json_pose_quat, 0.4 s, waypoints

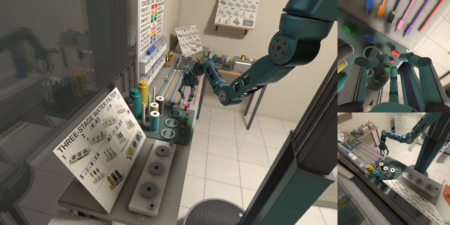R 453 -333 97, -1 0 -100, -98 -17 1, 30, tips 0 -23 152, 20 12 152, -20 12 152. Base. Camera 209 704 697, 27 -78 -56, -92 -38 9
{"arm": {"position": [0.453, -0.333, 0.097], "rotation": [0.004, 0.766, -0.643, -0.002], "gripper": 0.030, "thumb": [0.000, -0.023, 0.152], "index": [0.020, 0.012, 0.152], "middle": [-0.020, 0.012, 0.152]}, "base": [0.000, 0.000, 0.000]}

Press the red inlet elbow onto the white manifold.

{"arm": {"position": [0.453, -0.331, 0.072], "rotation": [-0.001, 0.765, -0.644, 0.001], "gripper": 0.031, "index": [0.021, 0.012, 0.152], "middle": [-0.021, 0.012, 0.152]}}
